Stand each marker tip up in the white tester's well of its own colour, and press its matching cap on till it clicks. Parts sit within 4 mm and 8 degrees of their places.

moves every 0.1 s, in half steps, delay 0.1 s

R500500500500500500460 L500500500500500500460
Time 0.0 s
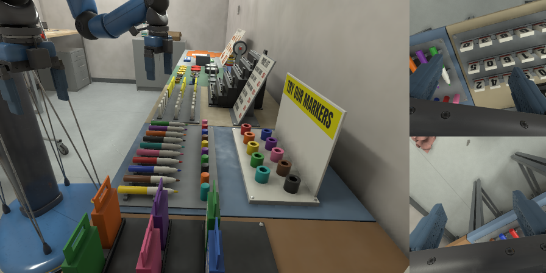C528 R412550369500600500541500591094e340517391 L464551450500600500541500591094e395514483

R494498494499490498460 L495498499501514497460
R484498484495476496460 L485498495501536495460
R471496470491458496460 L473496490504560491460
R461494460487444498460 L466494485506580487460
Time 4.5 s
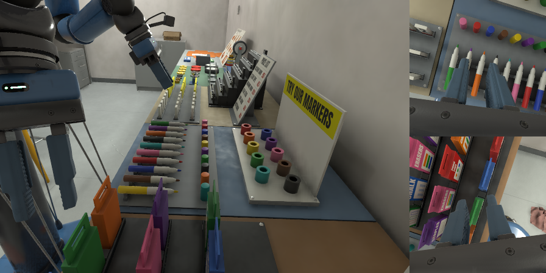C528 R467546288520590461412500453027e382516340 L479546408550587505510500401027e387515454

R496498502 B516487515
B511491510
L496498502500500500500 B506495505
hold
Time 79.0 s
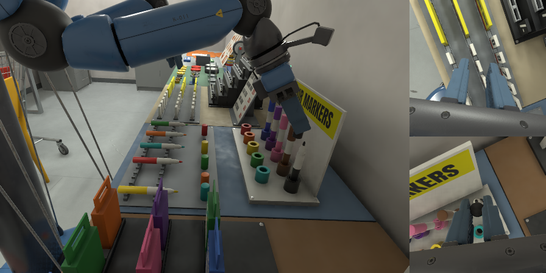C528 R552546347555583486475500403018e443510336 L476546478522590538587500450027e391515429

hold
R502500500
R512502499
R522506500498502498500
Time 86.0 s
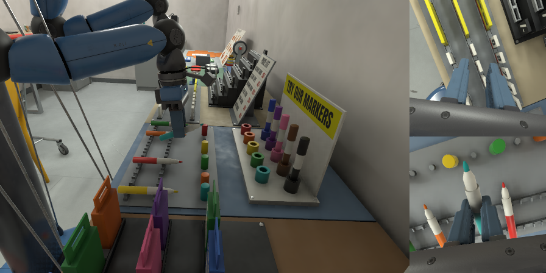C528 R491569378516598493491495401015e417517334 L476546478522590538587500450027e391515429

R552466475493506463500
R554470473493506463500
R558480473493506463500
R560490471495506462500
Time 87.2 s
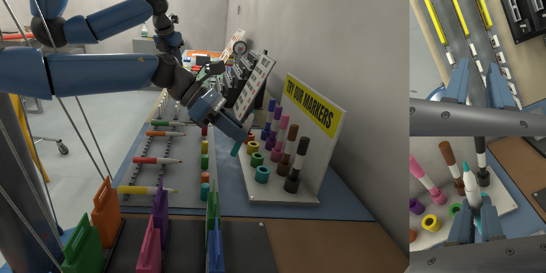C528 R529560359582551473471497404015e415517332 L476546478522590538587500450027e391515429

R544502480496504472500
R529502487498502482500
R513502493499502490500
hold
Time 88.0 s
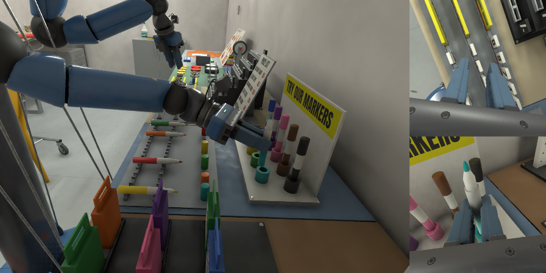C528 R540561354590530468466501406015e422516335 L476546478522590538587500450027e391515429

R508504499
R508512499
R506520501
R504532502
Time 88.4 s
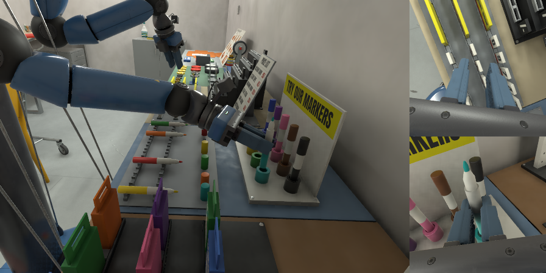C528 R541562354590530468466500406015e423516336 L476546478522590538587500450027e391515429

R500538500500500500512
R500532500
R500522500
R498512500
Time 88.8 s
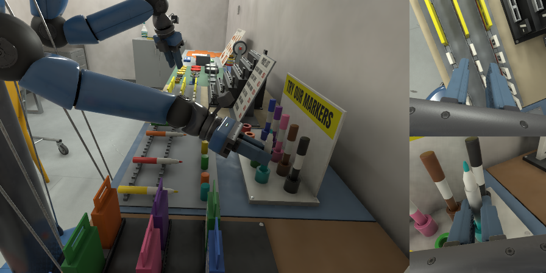C528 R542569354590530468466500406015e427515338 L476546478522590538587500450027e391515429

hold
hold
hold
hold
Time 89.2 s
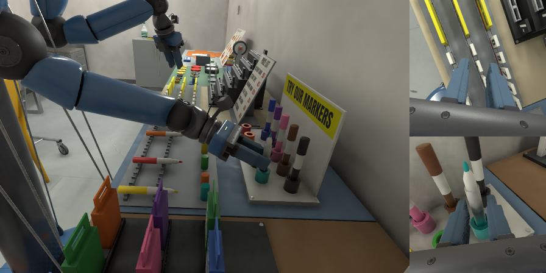C528 R542571354590530468466500406027e428515339 L476546478522590538587500450027e391515429

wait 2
R484494505501498506500
R463488511501496512500
R442488507504492522500
R432490498507488530500
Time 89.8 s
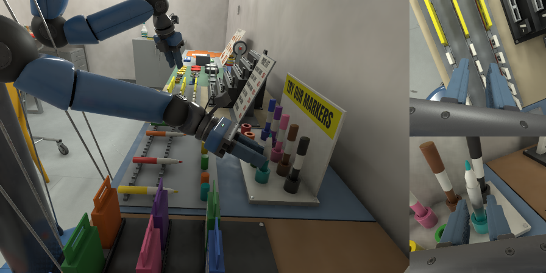C528 R538570355589534469468499405027e423516336 L476546478522590538587500450027e391515429

R434496480509486533500
R440502463507486534500
R444506457507486534500
R444508457507488535500
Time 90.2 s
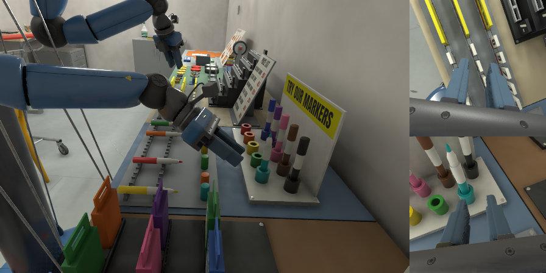C528 R523569351580556480478498403027e407517327 L475546478522590538587500450027e391515429

R444512459507488535500
R446516463507486534500
R457516470506488526500
R472512478504492518500
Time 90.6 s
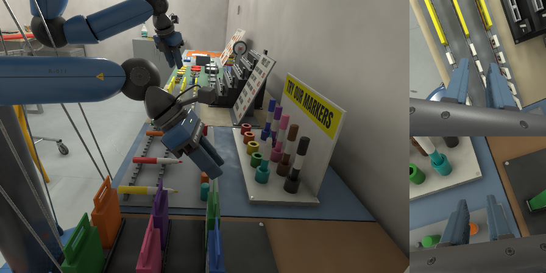C528 R511571342564576491488499401027e397517324 L476546478522590538587500450027e391515429

R487506491501496510500
R496502498
hold
hold
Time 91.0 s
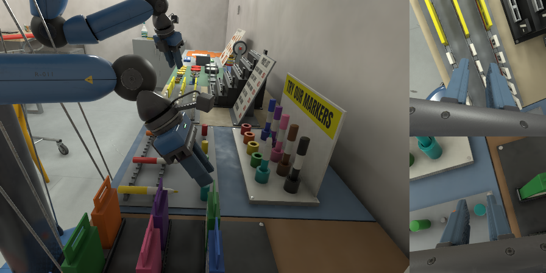C528 R507573339557582495492500400027e396516325 L476546478522590538587500450027e391515429

R500508500
R500518500
R502530500
R502538500500502500473
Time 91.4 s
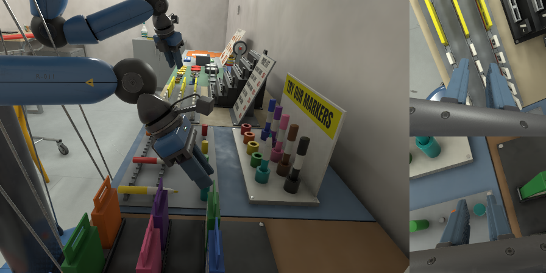C528 R507575339557582495492500400027e396517325 L476546478522590538587500450027e391515429

R502532500
R500522500
hold
hold
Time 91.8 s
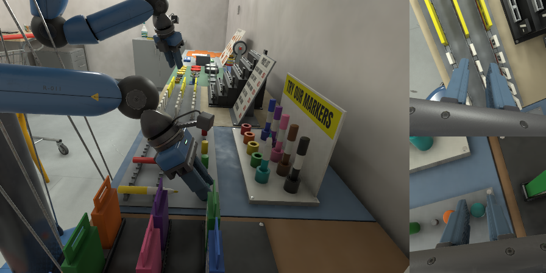C528 R507582339557582495491500400027e397517325 L476546478522590538587500450027e391515429

hold
R500500500
hold
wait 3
R500488500
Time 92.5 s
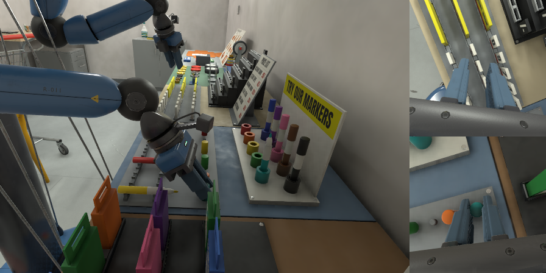C528 R507582339557582495491500400018e397517325 L476546478522590538587500450027e391515429

R502472502
R511448507500502502500
R525430514500504500500
R544422522500506500500
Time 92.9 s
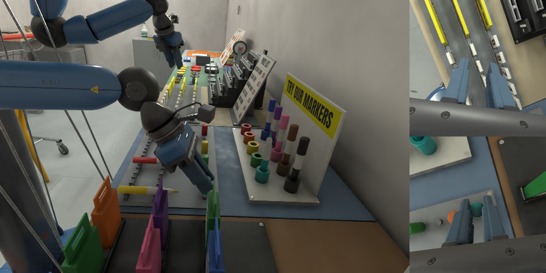C528 R508576340557582494490500400018e398517325 L476546478522590538587500450027e391515429

R557420529500506500500
R563420532500504500500
R567426534500504500500
R572438538500506500500
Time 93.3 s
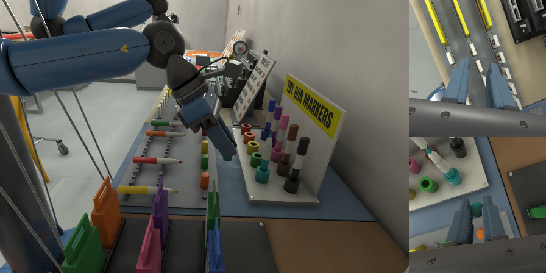C528 R520558346557582492487500401018e410517328 L476546478522590538587500450027e391515429

R572454538
R555470529500502500500
R536484519500502500500
R517494509
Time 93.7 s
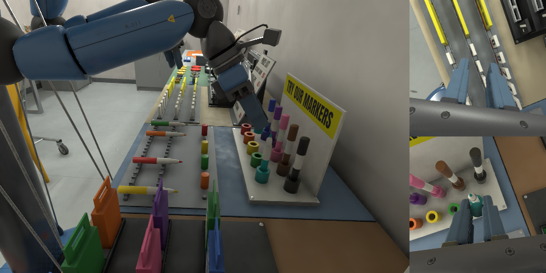C528 R535548353556582490483500401018e427515334 L476546478522590538587500450027e391515429

hold
hold
hold
hold
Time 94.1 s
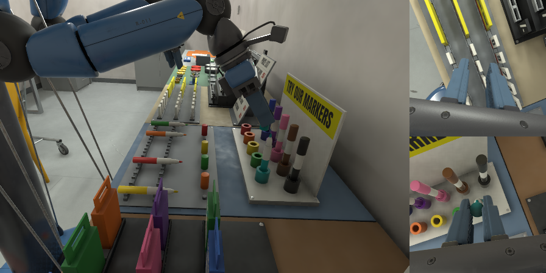C528 R537547354556582490483500401018e429515335 L476546478522590538587500450027e391515429

R512502501
R524504500
R522512500
R512524499
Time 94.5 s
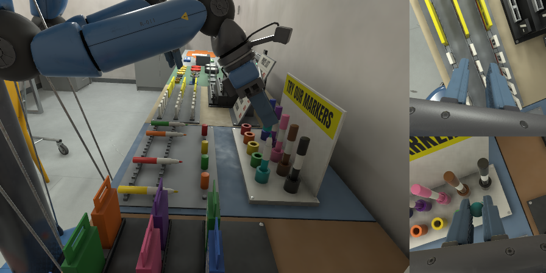C528 R539547354556582490483500401018e432514335 L476546478522590538587500450027e391515429

R504530500
R500534500
R498542500502500502500
R498544500502500504500
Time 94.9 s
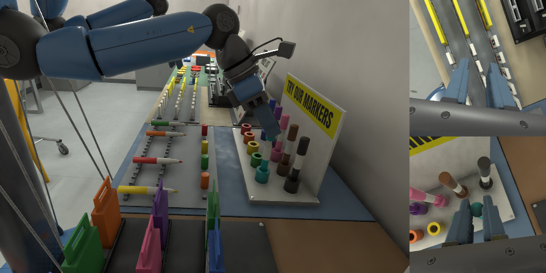C528 R541554354556582490483500401018e432514336 L476546478522590538587500450027e391515429

R498534500501500506500
R496538500
hold
hold
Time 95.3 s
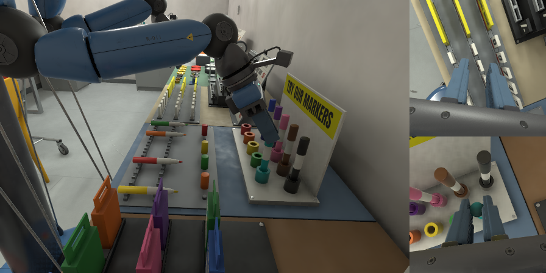C528 R541557355557582490483500402018e433514336 L475546478523590538587499450027e390515429

hold
hold
R498520498500500504510
R498504498500500502509
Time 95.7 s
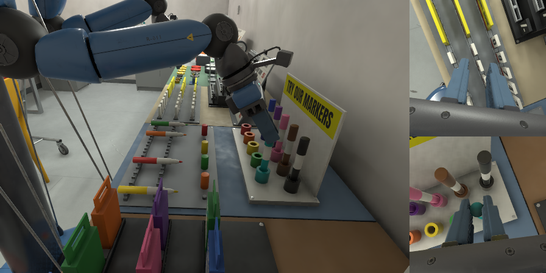C528 R541557355557582490483500402018e433514336 L475546478522590538587500450027e390515429

R500502498
hold
hold
R500496500
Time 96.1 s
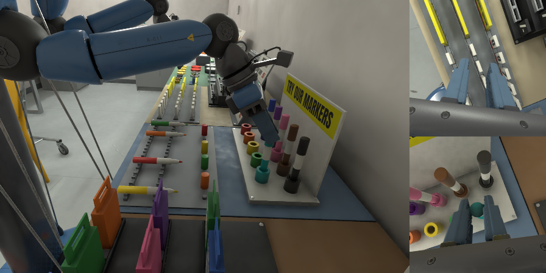C528 R541557354556582490483500402027e432514336 L476546478522590538587500450027e391516429

R500496500500500498500
hold
hold
hold
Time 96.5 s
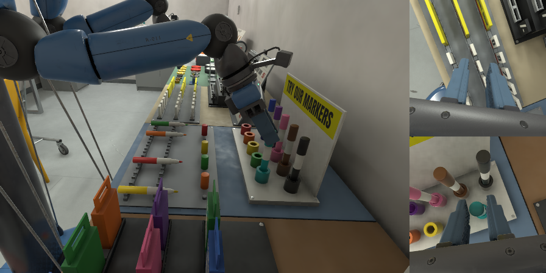C528 R541557354557582490483500402027e432514335 L476546478522590538587500450027e391516429

hold
hold
hold
hold
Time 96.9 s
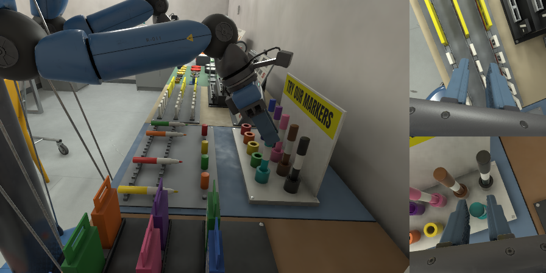C528 R541557354557582490483500402027e432514335 L476546478522590538587500450027e391515429

hold
hold
R488484503500498504500
R474464504501498508500
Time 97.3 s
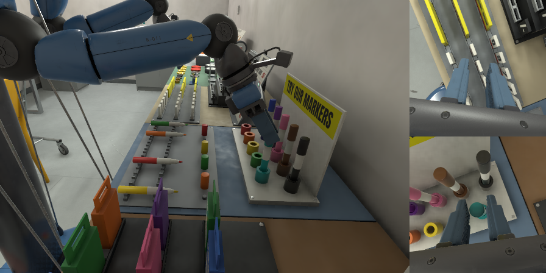C528 R541557354557582490483500402027e432514335 L476546478522590538587500450027e391515429

R459446510501498510500
R445442517501498514500
R439470538502496518500
R435506560502496522500
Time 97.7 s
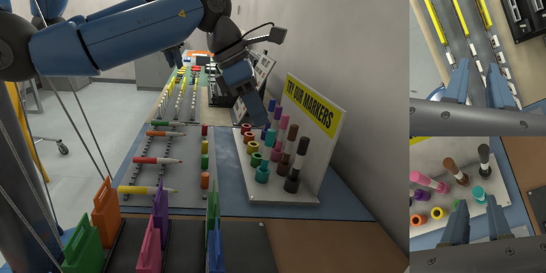C528 R532546357550586491484499401027e430515335 L476546478522590538587500450027e391515429

R434532572502496524500
R433542578502494526500
R433544580502494526500
R431544581502494526500
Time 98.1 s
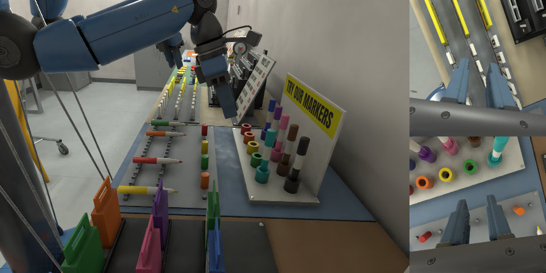C528 R518551372535593494488498401027e428515338 L476546478522590538587500450027e391515429

R431544581502496526500
R433542580502496524500
R433542580504494524500
R433542580504494526500
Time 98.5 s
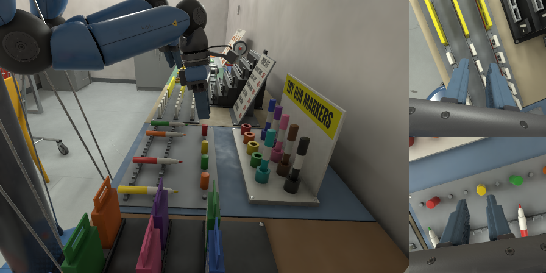C528 R503561390517598496492497400027e430513344 L476546478522590538587500450027e391515429

R433540580502494526500
R431540579502494524500
R431540579504496524500
R435538578504496524500
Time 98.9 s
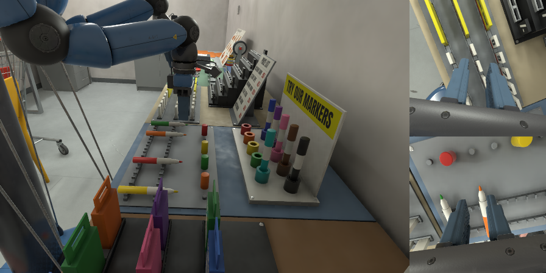C528 R487570407498600498497498400027e432511352 L476546478522590538587500450027e391515429

R447528563504496520500
R464518543501498514500
R482508522501498508500
R495502507
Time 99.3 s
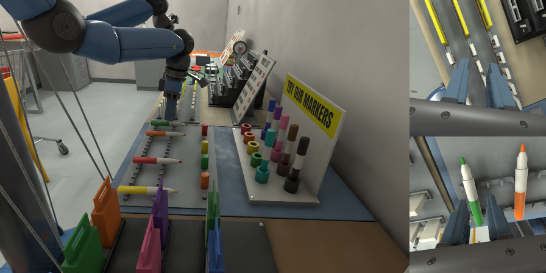C528 R475577421484599499500499400027e435507360 L476546478522590538587500450027e391515429

R500500500502500500500
hold
R502502498
R500514500501500506500
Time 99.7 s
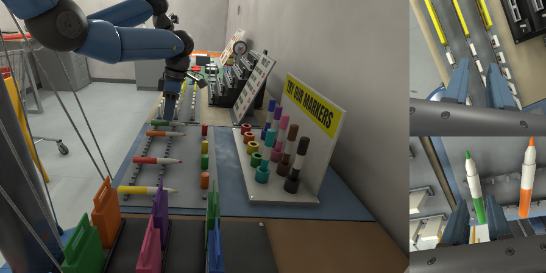C528 R475577422482598500501500400027e435507361 L476546478522590538587500450027e391515429

R498528500501500514473
R498532500501500516500
R498532498499500514500
R498518498
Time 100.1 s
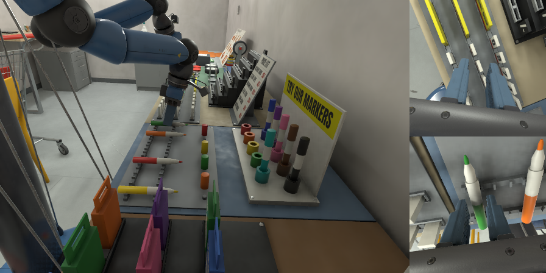C528 R474583422474597500501500400027e439504364 L476546478522590538587500450027e391515429

R500506500500500502500
hold
hold
hold
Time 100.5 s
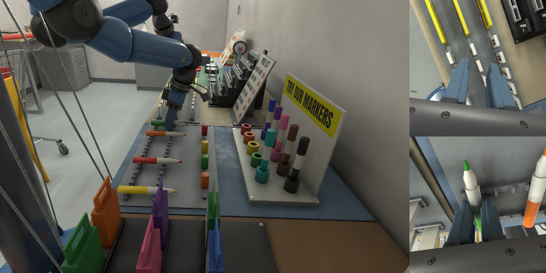C528 R474584422471596500500500400015e442502365 L475546478522590538587500450027e391515429

R502490500499502494500
R510476497499502486500
R523462488498502474500
R536454477495504466500
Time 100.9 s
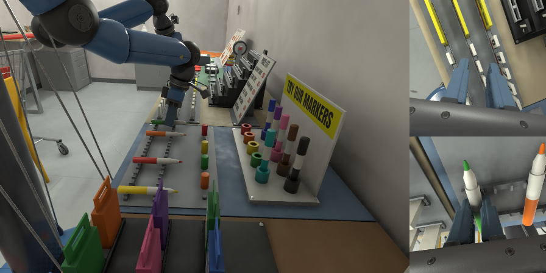C528 R475582422476597500500500400015e439505363 L476547478522590538587500450027e391516429

R543456466495506462500
R551462459495506462500
R554466455495506462500
R554466455495504462500
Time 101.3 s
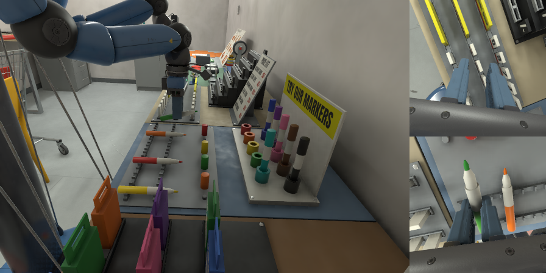C528 R485573415503600497495497400015e432510356 L476546478522590538587500450027e391515429

R554466455495504462500
R552466455495506462500
R552466455495506462500
R554470455495506462500
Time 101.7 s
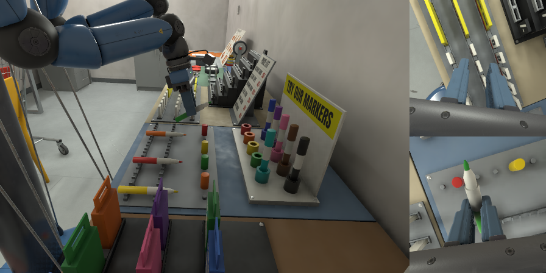C528 R497565405531595493490496401015e427513349 L476546478522590538587500450027e391515429

R556480453495506462500
R558490451495504462500
R558498451495504462500
R560500450495506462500
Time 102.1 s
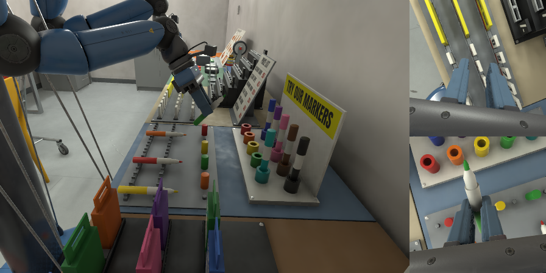C528 R510560394556582487485495401015e422515343 L476546478522590538587500450027e391515429

R558498451495504462500
R558498451495504462500
R558498451497506462500
R558498451497506462500
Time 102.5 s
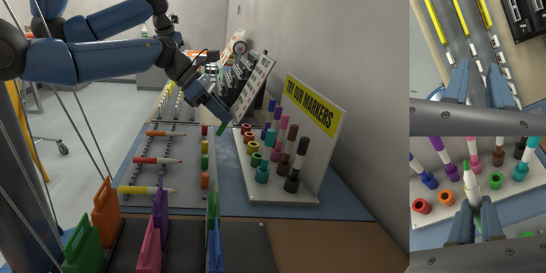C528 R523560383576562482480496402015e420516339 L476546478522590538587500450027e391515429

R556500451495506462500
R554502453495504464500
R543502464497502472500
R528504475498502480500
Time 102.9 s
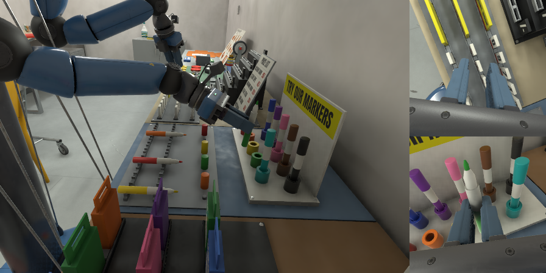C528 R535560372590538477476499403015e422516338 L476546478522590538587500450027e391515429

R513502489
R504500498
hold
hold
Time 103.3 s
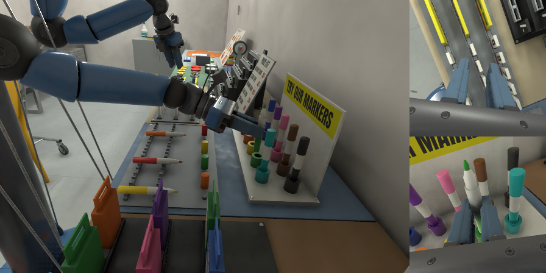C528 R539560369593529476475501403015e424515339 L476546478522590538587500450027e391515429

R504502500
R508506499500502498500
R508514499
R506522499498500500500
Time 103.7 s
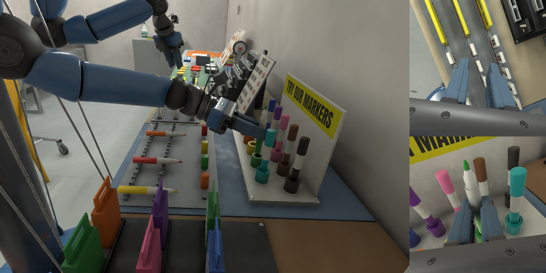C528 R540561369593528475474501403015e425515340 L476546478522590538587500450027e391515429

R504532500
R502538500500500500512
R500534500
R500522500
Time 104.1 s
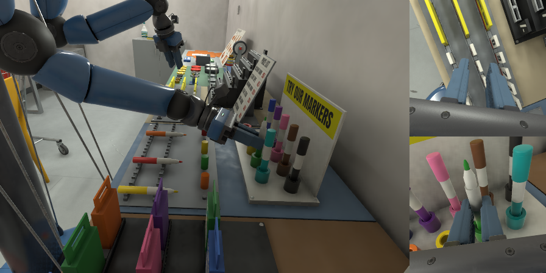C528 R541569369593528475474500403015e429514343 L476546478522590538587500450027e391515429

R500512500
hold
hold
hold
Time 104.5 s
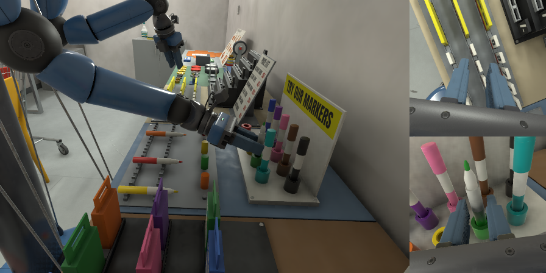C528 R541571369593528475474500403027e431513344 L476546478522590538587500450027e391515429

hold
hold
hold
hold
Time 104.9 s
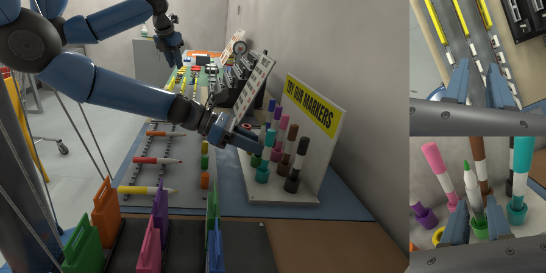C528 R541571369593528475474500403027e431513344 L476546478522590538587500450027e391515429

hold
R484496503501498508500
R465492507501494516500
R448492505504490524500
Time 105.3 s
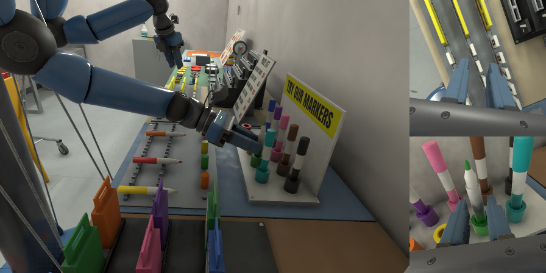C528 R539570370592533476475499403027e429514343 L476546478522590538587500450027e391515429

R438494502505488532500
R436496498505486534500
R439500493505486534500
R443504489503488536500
